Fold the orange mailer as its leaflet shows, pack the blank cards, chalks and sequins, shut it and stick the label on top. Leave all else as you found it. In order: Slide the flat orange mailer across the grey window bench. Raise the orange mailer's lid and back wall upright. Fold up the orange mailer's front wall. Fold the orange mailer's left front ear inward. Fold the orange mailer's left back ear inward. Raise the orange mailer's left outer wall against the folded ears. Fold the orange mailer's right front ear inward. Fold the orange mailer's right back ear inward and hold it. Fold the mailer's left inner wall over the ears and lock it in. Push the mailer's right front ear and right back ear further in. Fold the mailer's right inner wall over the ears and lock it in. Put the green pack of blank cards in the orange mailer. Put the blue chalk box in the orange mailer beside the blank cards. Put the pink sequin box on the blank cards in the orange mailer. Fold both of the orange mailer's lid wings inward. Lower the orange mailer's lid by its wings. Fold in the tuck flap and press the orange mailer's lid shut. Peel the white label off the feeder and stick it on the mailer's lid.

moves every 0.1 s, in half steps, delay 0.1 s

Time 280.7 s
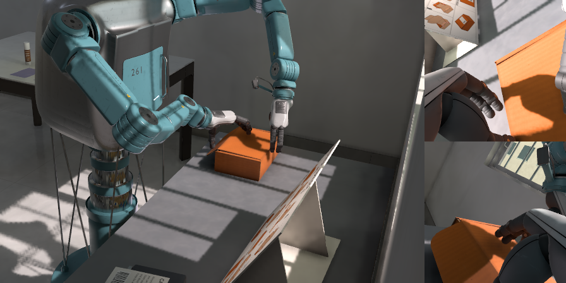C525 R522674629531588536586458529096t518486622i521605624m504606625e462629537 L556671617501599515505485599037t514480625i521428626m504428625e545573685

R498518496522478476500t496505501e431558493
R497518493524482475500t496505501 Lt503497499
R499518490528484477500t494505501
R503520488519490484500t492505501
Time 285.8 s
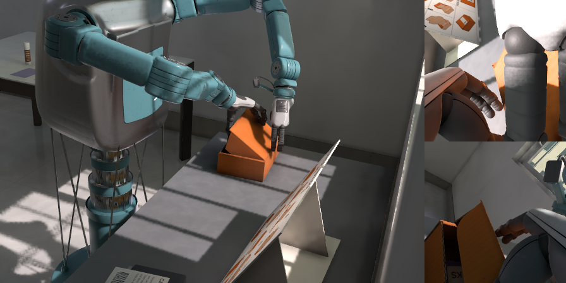C525 R534664628520597514583476551096t515491622i522605624m504606625e480600543 L557671617502599515505485599035t514478624i521428625m504428625e545572685

Rt497502501
hold
R502504497499496502500i499496501
R500510496498494503500t497503500
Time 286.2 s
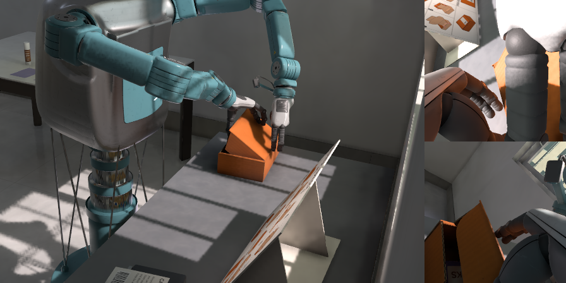C525 R534664628520597514582476551096t515490623i522604625m504606625e480600543 L557670617502599515505485599035t515478625i521428625m504428625e545572685

R501514494498494503500i499498501 Lt509499500
R500516496497496505500t497503500
R499516497491498506500t497504501i500499500
R499516502482498506500i500498501
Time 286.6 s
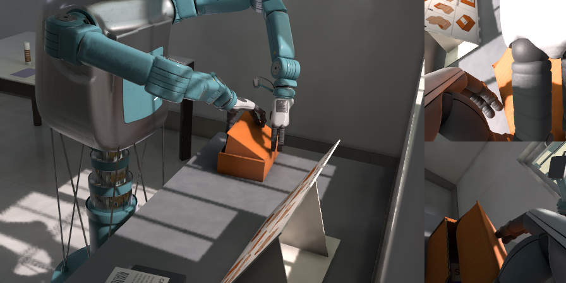C525 R533667627517598514581478554096t516491623i521605625m504606625e481599544 L556671617502599515505485599036t515479625i521428625m504428625e545573685

R495514504477500503500t496503501i500498501
R493510508476502502500e515492533 L495514504
R494508506480500502500t495504500i501497501e510500525 L495514504
Rt494503500
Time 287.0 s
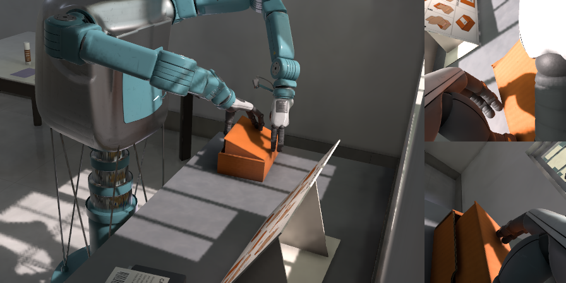C525 R532668628516599501582486555096t517490623i520605624m504606625e483598549 L556671617502599515505485599036t516479625i521428625m504428625e545573685

Ri502498501
Rt494504500 Lt507499500
R500504500i503499500
Lt506499499
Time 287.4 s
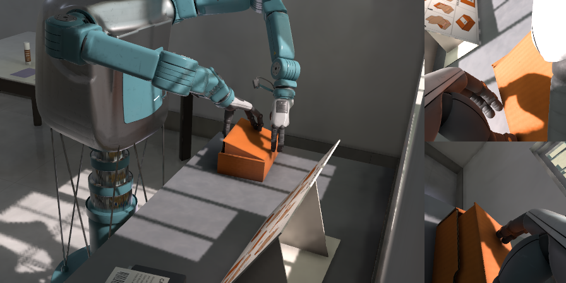C525 R531668628517599499582487556096t517490623i520605624m504606625e483598549 L556671617501599515505485599036t516479625i521428625m504428625e545573685

Rt493504501
Ri504499501
Lt506498500
Rt493504500
Rt492503499 Lt505498501
Rt492503499i504498501
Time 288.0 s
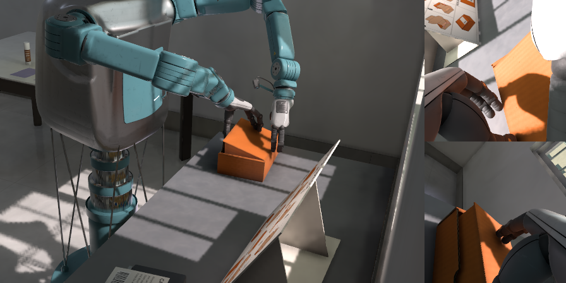C525 R531668628516599498582487555096t517490623i521606624m504606625e483598549 L556671617501599515505485599036t516479624i521428625m504428625e545573685

Li501499500
Ri504497501
R502502501496498502500
R501502503486502503500e508496521 Lt505498500
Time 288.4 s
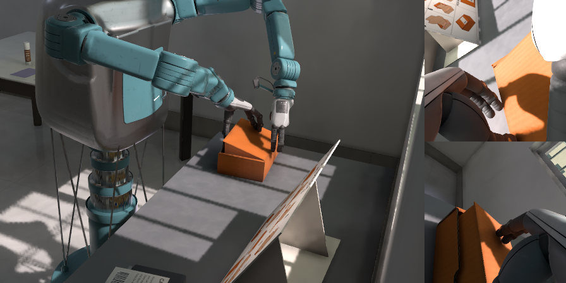C525 R531668628516599498583487555096t516491622i521607624m504606625e483598550 L556671617501599515505485599036t516479624i521427625m504428625e545573685

R497502505475506506500t492503500e511502535
R497504505472502511500t492503500i503496501e513502541 Lt504498500
R501504505475494515500e510502537
R510506503482486515500t495503500i502495502e504512521
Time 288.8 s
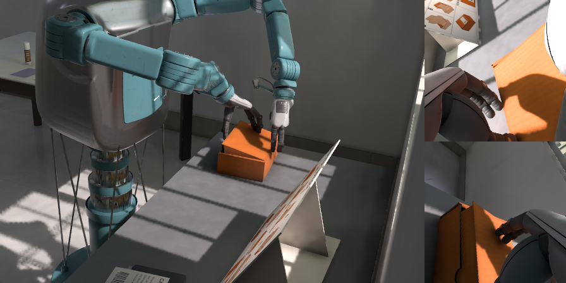C525 R531668628511598483584500554096t514490622i522607623m504606625e485599556 L556671617501599515505485599036t516479624i521427625m504428625e545573685

R513508501491478515500i502495502e499520509 L495510504
R515510502503474514500t497502500e492528490
R512512500514474511500t504497501e484538476 Lt502498500
R508516498523482505500t506495501i500500499e474552466
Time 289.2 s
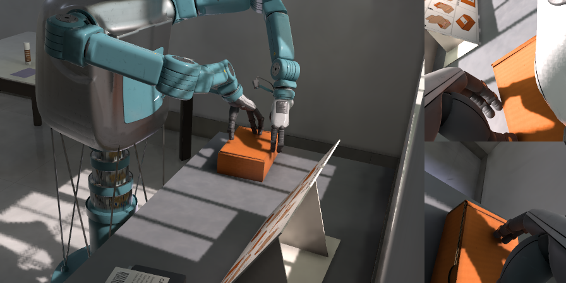C525 R533670629505599485574506566096t510491623i523602625m504606625e484604554 L556671617501599514505486599036t518478624i521427625m504428625e545573686

R505518496527490498500e467560461 Lt500499500
R502514497520496498500i499501499m500501500e474544473 Li500500501
R499508497507498500500i499502500 L498506503
Ri499503500 Lt499499500
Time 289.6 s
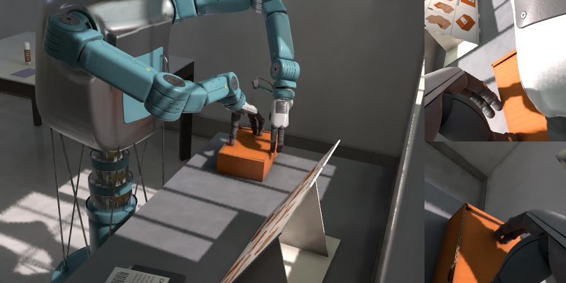C525 R534672628507600499571496570096t515487623i522603624m504606625e479613549 L556672617501599514504486599036t517479625i521427626m504428625e545573686

R499502502500500500500
Ri499501500 Lt498500500
Li500501499
Lt498500500
Rt501501500 L498506503t497500500
Rm501501500
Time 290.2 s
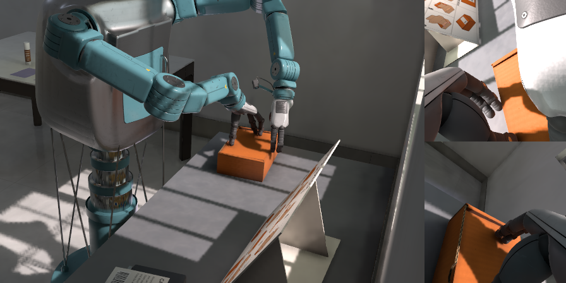C525 R534672629507600498571496570096t514487623i521606624m504606625e479613549 L556672617501599514504486599036t517478625i521427625m504428625e545573686

Rt502501500 L498506503t497500500
Lt497500500
Lt496500500
Rm500500501 Li501501500
hold
Rm500499500
Lt497501500
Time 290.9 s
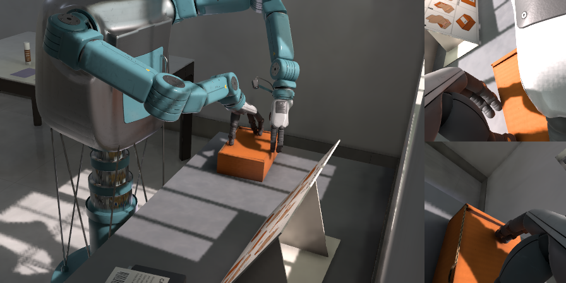C525 R534672629507600499571496570096t516488622i521606624m504607625e479613549 L556672617501599514504486599036t515479625i521427625m504428625e545573686

hold
Rt501501500 Li501501500
Rt501502500
Lt497501500
Rt500503500
Rt500504501
Rt500504501m499498500
hold
hold
Rm500499501
hold
Rm500500501
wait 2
Rm500501500
hold
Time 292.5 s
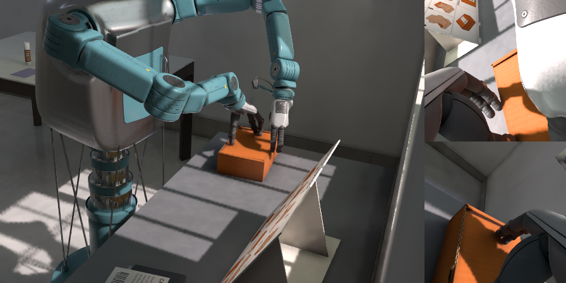C525 R534672629507600499571496570096t516492623i521606624m504606626e479613549 L556672617501599514504486599036t515479624i521427625m504428625e545573685

Rm501501499
Rt499502500 Lt497501499
hold
Li501502501
Lt499500500
Lt501497500i500503500m500501500
Rm499500500 Lt502491499i500506498m500503499
Lt503490499
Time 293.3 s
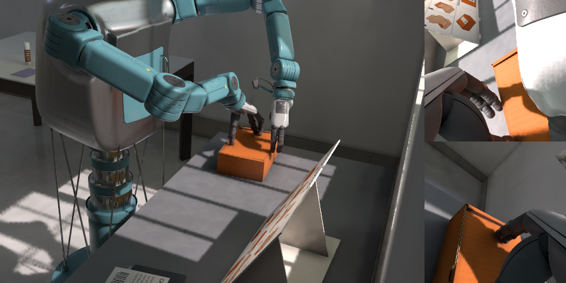C525 R534672629507600498571496570096t516492623i521606624m504606625e479612549 L556672617501599514504486599035t513479624i521428626m504429625e545573686

Lt502493500i500504499m500501500
Lt502497500i500501500
Lt501499500m500499500
Lt501500500i501500500m500499500
Lt501501500
Li500499500m500499500
Lt501501500
hold
Rm501500501
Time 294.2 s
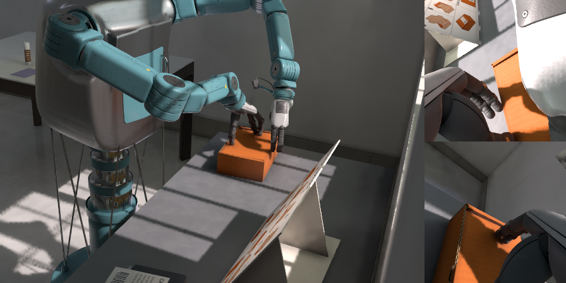C525 R534672629507600499571496570096t516492623i521606624m504606626e479612549 L556672617501599514505486599032t514476623i520429625m504428625e545573686

Lt501502500
Lt501502501
hold
hold
hold
Rm500501499
hold
hold
hold
Rm500499500
hold
Rt500502501
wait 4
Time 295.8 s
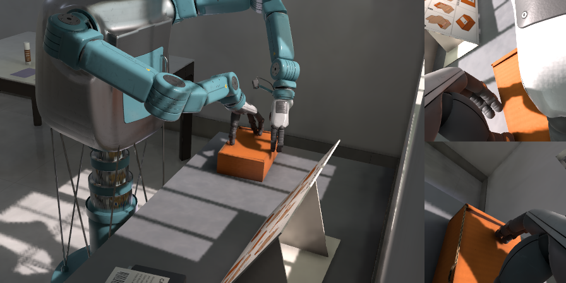C525 R534672629507600498571496570096t516492623i521606624m504606625e479612549 L556671617501599514505486599032t514476624i520429625m504428625e545573686

Rt501501500
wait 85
Rt500504502i500499500m500498500 L501490505
Rt499513502i500494501m500493500 L506472509t501503500i501498500m500499500
Rt499517501i500489501m500487500 L513450517t500504500i501497500m500497500
Rt499514500i500486500m500487500 L515446525t500505500i500496500m500496500
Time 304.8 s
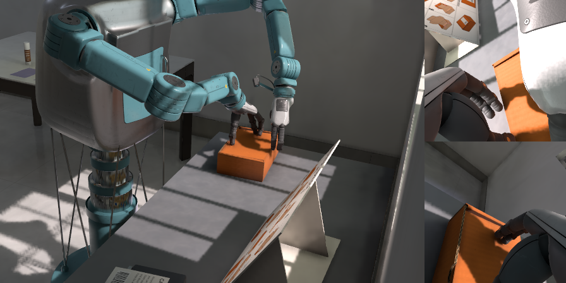C525 R534672629506600498571497570091t515495624i521601625m504601625e479612549 L557668619501599515505485599035t515478624i521428625m504428625e544570689

R502506501t500513500i500488500m500487500e487532502 L511462521499502502500i500496500
Rt500513500i500489500m500488500e475560506
Rt501515500i500487500m500488500e469574512 Lm500499500
Ri500488500m500488500e466572517
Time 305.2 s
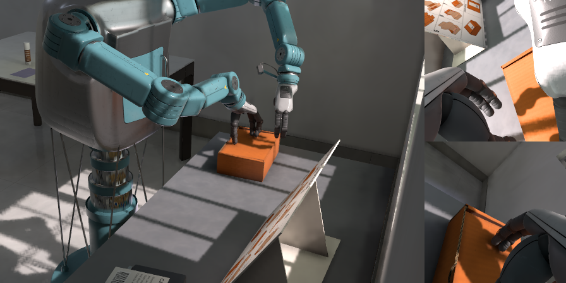C525 R534671629506600498571497570064t514505624i521584625m504584625e476621551 L559661622500599514506486599043t515482624i521423625m504424625e543569693

Rt501513500i500488500m500488500e465570523
Rt501512500i500495500m500495500e463568529
R501496498t501512500i500496500m500495500e474548524 L504496524496504502500
R499476497t501501500m499500500e489518507 L509488559492510505500
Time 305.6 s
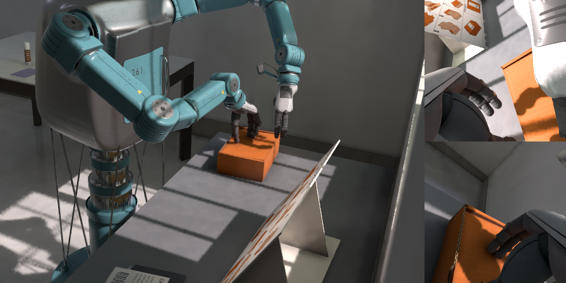C525 R534671629506600498571497570043t514514624i521572625m505572625e470633556 L559661622500599514506486599044t515483624i521423625m504424625e543570696

R493454489t501509498i500490498m500494499e498502499 L508486587487514506500e479522597
R481438474500502496500t502523494i500482495m500490497e496486467 L506486595485516510500e471514590
R467452447502506492500t500501500i500502500m500499500e499486471 L505486592485516510500e469510577
R457478420505510489500t499498501i500506501m500502501e448510419 L508488591486516508500e468508567
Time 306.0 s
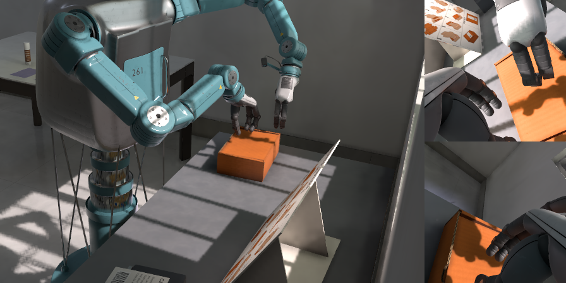C525 R531661625509600499572495570015t516532621i521559622m504565623e468632550 L560658639496600505516496599044t515483624i521423625m504424625e537573715

R450500404507514485500t499491503i500510503m500505502 L508490591488516509500e470508557
R448504401508514484500i500504501 L508488591488516509500e471512548
R449506403505514484500 L505490569489512507500e479510534
R450508402505516484500 L503498534e492506514
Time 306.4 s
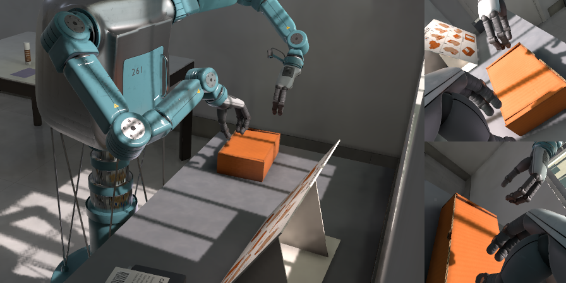C525 R521661606519598502577484562031t515523624i521569625m504569625e449636532 L561656657490599495527507596044t515483624i521423625m504424625e532575726

R451506400505516484500 Le498500503
R448508401505514484500 L501500498
R449506403505514484500
R449506403505514484500
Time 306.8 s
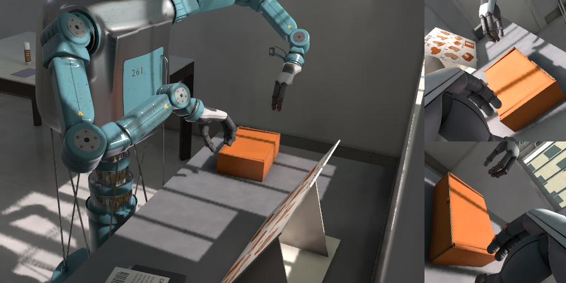C525 R511661585531595502580472553032t515523625i521570625m504570625e424634518 L562655659489599494528509596044t515483624i521423625m504424625e531576726

R450506402505514484500
R450506402505514484500
R450506402505516484500
R450506402506516483500
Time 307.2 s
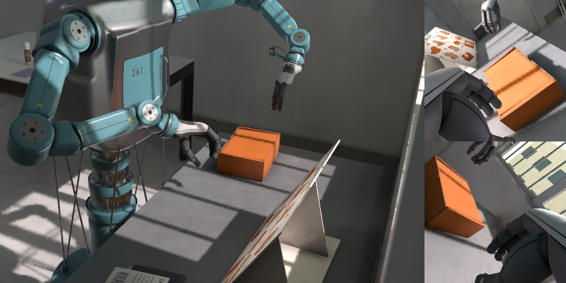C525 R502662567541591502581462544032t515523625i521570625m504570625e405626512 L562655659489599494528509596044t515483624i521423625m504424625e531576726

R455504409505514484500
R461504422503512488500e433448502
R466504433503510488500e444462508
R467504438505510489500 L500500500
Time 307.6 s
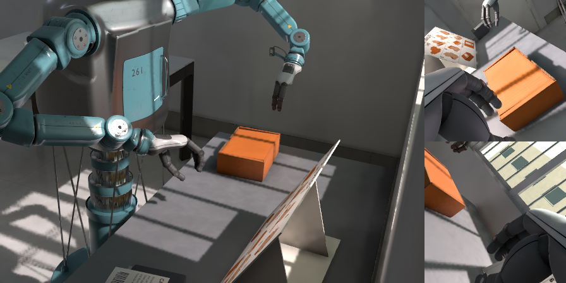C525 R492663547552586500580451534032t515523625i521570625m504570625e383611512 L562655659489599494528509596044t515483624i521423625m504424625e531576726

R467506443503508490500
R469504444503510490500
R465504434503512488500
R459504421504514486500
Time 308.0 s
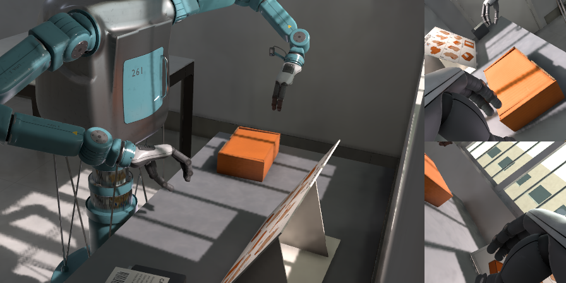C525 R486663535558581500578444527032t515523625i521570625m504570625e371613520 L562655659489599494528509596044t515483624i521423625m504424625e531576726

R452504413504516486500
R452504410505516484500
R451504412505516484500
R452504413505516484500
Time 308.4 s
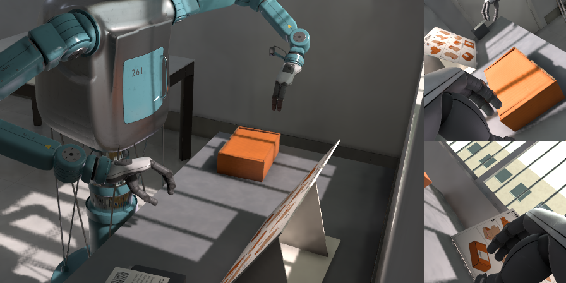C525 R476663517567574496574435517032t515523625i521570625m504570625e362618531 L562655659489599494528509596044t515483624i521423625m504424625e531576726

R452504413505516484500
R454504411506514483500
R452504413506514483500
R452504413505516484500
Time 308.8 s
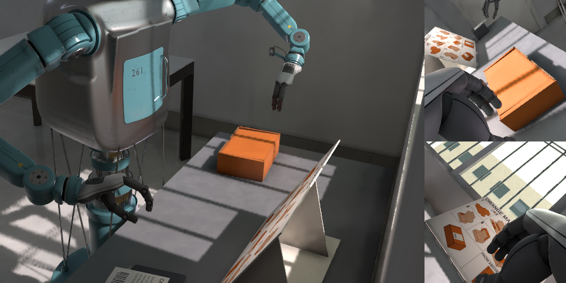C525 R466664499575566492567426507032t515523625i521570625m504570625e361624537 L562655659489599494528509596044t515483624i521423625m504424625e531576726

R452504413505516484500
R455502412503516483500
R454504414505516484500
R454504414505516484500
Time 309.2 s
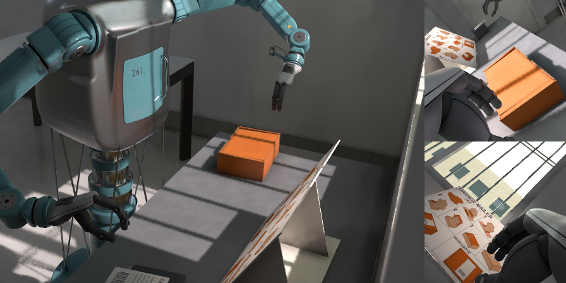C525 R456664480581557485558418498032t515523625i521570625m504570625e365629536 L562655659489599494528509596044t515483624i521423625m504424625e531576726

R452504413506514483500
R452504413506514483500
R464504432505512489500
R481502465
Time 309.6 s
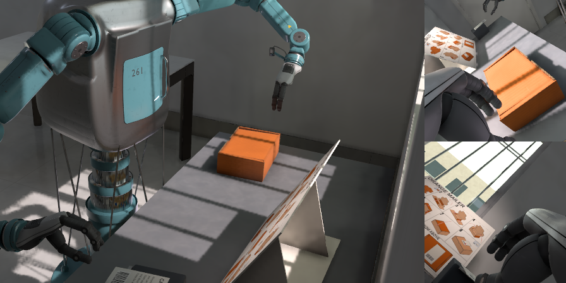C525 R446664463585548479546412489032t515523625i521570625m504570625e374632531 L562655659489599494528509596044t515483624i521423625m504424625e531576726

R496500491500504500500
R500500500
hold
R500502500500500500500
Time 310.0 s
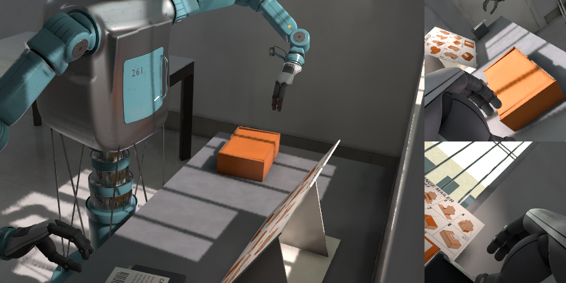C525 R445664460585547477545412488032t515523625i521570625m504570625e374632531 L562655659489599494528509596044t515483624i521423625m504424625e531576726

hold
hold
L502500501
hold
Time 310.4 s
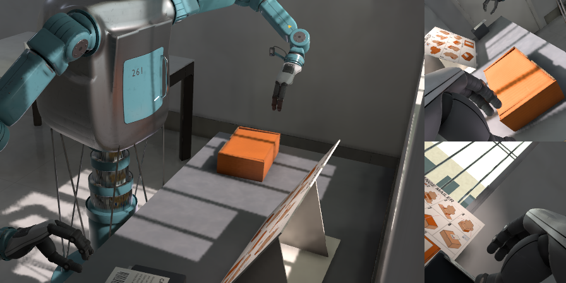C525 R445665460585547477545412488032t515523625i521570625m504570625e374632530 L562655660489599494528509596044t515483624i521423625m504424625e531576726

hold
hold
R516516493
R534530486
R544534482 L500500500
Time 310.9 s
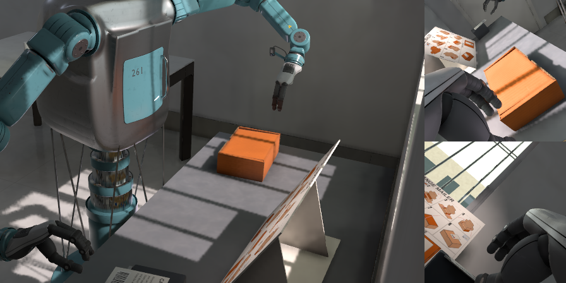C525 R447667459585547477545412488032t515523625i521570625m504570625e379634529 L562655660489599494528509596044t515483624i521423625m504424625e531576726

R542530485500498500500
R538518488
R535510489
R534506490
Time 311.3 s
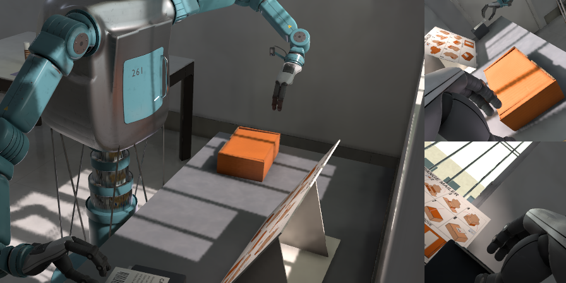C525 R455672456586546478545411489032t515523625i521570625m504570625e390637525 L562655660489599494528508596044t515483624i521423625m504424625e531576726

R530502493
R519500495
hold
hold
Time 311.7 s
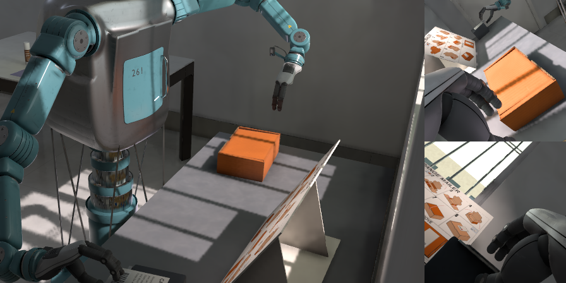C525 R461672455586547478545412488032t515523625i521570625m504570625e393637524 L562655660489599494528509596044t515483624i521423625m504424625e531576726

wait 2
Rt500504500i500498500m500497500
Rt500506500i500495500m500495500
Rt500506500m500495500
Rt500505500i500495500m500495500
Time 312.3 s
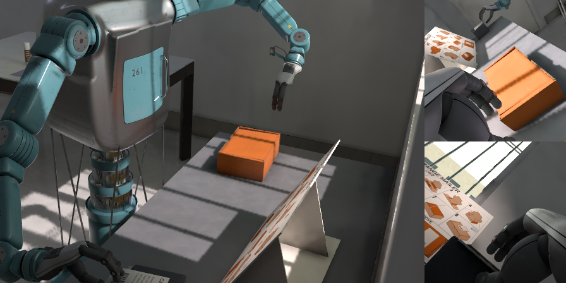C525 R461672455586547478545412488026t515526625i521568625m504567625e393637524 L562655660489599494528509596044t515483624i521423625m504424625e531576726

Rt500505500i500495500m500495500
Rt500504500i500495500m500495500
Rt500505500i500495500m500495500
Rt500505500i500495500m500495500
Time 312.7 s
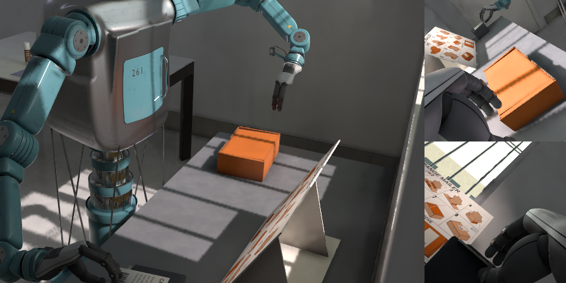C525 R460672455586547478545412488013t515533625i521561625m504560625e393637524 L562655660489599494528509596044t515483624i521423625m504424625e531576726

Rt500505500i500495500m500495500
Rt500505500i500495500m500494500
Rt500505500i500494500m500500499
Ri500498500m500498499
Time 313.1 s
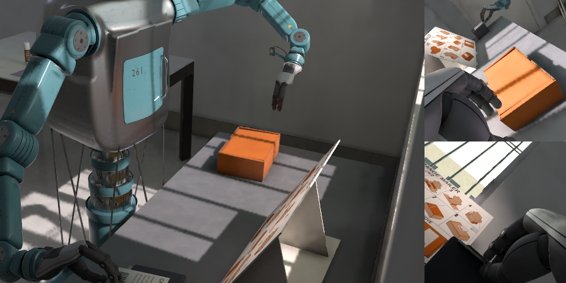C525 R460672455586547478545411489003t516538625i521556626m504556626e393637524 L562655660489599494528509596044t515483624i521423625m504424625e531576726

Rt500506498i500496498m500496498
Rt501510496i499492496m500494498
Rt501513494i499490495m500493497
Rt501511495
